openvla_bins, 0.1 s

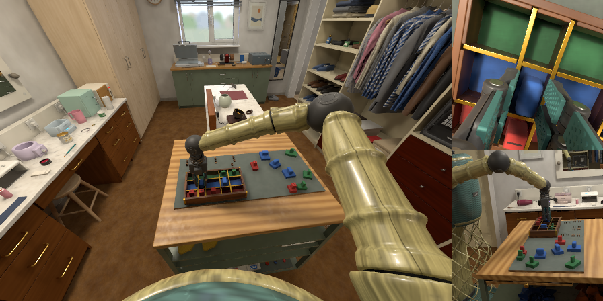R -131 154 815, -1 77 64, 99 -8 10, 30. Base. Camera 720, 0 -77 -64

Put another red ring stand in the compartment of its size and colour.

135 118 124 128 128 128 69 128 128 128
